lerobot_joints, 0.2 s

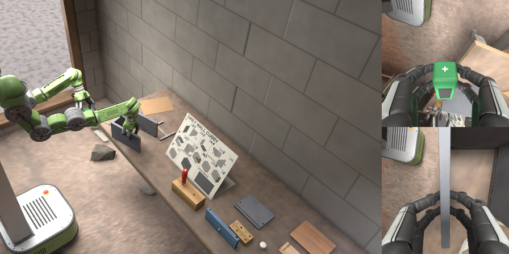R joints 15 22 58 17 50 -124 13, 601 -309 902, -1 13 -99, 96 27 2, 7, tips 18 -12 145, 18 11 146, -18 11 146, -18 -13 146. L joints -6 -3 47 67 80 -134 -98, 509 30 892, -1 -49 -87, 96 25 -15, 35, tips 19 24 146, 18 -27 145, -18 -26 145, -18 25 146. Torso joints 713. Base. Camera -189 -1561 2340, 53 51 -67, 74 -66 8
{"right_j1.pos": 15.4, "right_j2.pos": 22.2, "right_j3.pos": 57.9, "right_j4.pos": 17.0, "right_j5.pos": 50.3, "right_j6.pos": -124.1, "right_j7.pos": 13.0, "right_grip.pos": 6, "right_thumb_x.pos": 18.1, "right_thumb_y.pos": -12.0, "right_thumb_z.pos": 145.2, "right_index_x.pos": 18.4, "right_index_y.pos": 11.5, "right_index_z.pos": 145.7, "right_middle_x.pos": -18.4, "right_middle_y.pos": 10.9, "right_middle_z.pos": 145.8, "right_ring_x.pos": -18.4, "right_ring_y.pos": -12.8, "right_ring_z.pos": 146.0, "left_j1.pos": -6.0, "left_j2.pos": -2.9, "left_j3.pos": 46.9, "left_j4.pos": 67.1, "left_j5.pos": 80.1, "left_j6.pos": -134.0, "left_j7.pos": -97.8, "left_grip.pos": 27, "left_thumb_x.pos": 18.9, "left_thumb_y.pos": 23.7, "left_thumb_z.pos": 146.0, "left_index_x.pos": 18.4, "left_index_y.pos": -26.8, "left_index_z.pos": 145.1, "left_middle_x.pos": -18.4, "left_middle_y.pos": -25.9, "left_middle_z.pos": 145.2, "left_ring_x.pos": -18.4, "left_ring_y.pos": 24.8, "left_ring_z.pos": 145.7, "t1.pos": 713.0, "forward.pos": 0.0, "left.pos": 0.0, "turn_left.pos": 0.0}

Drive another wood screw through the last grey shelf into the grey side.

{"right_j1.pos": 14.8, "right_j2.pos": 21.6, "right_j3.pos": 57.2, "right_j4.pos": 17.3, "right_j5.pos": 50.0, "right_j6.pos": -123.3, "right_j7.pos": 12.7, "right_grip.pos": 0, "right_thumb_x.pos": 18.3, "right_thumb_y.pos": 22.9, "right_thumb_z.pos": 121.5, "right_index_x.pos": 18.4, "right_index_y.pos": -35.1, "right_index_z.pos": 108.1, "right_middle_x.pos": -18.4, "right_middle_y.pos": -36.2, "right_middle_z.pos": 107.7, "right_ring_x.pos": -18.4, "right_ring_y.pos": 35.1, "right_ring_z.pos": 108.0, "left_j1.pos": -7.1, "left_j2.pos": -2.2, "left_j3.pos": 46.2, "left_j4.pos": 67.3, "left_j5.pos": 79.1, "left_j6.pos": -132.3, "left_j7.pos": -98.0, "left_grip.pos": 16, "left_thumb_x.pos": 18.3, "left_thumb_y.pos": -14.2, "left_thumb_z.pos": 125.1, "left_index_x.pos": 16.4, "left_index_y.pos": 23.3, "left_index_z.pos": 116.1, "left_middle_x.pos": -18.4, "left_middle_y.pos": 24.3, "left_middle_z.pos": 115.2, "left_ring_x.pos": -18.4, "left_ring_y.pos": -24.1, "left_ring_z.pos": 114.8, "t1.pos": 712.6, "forward.pos": 0.1, "left.pos": -0.1, "turn_left.pos": 0.0}
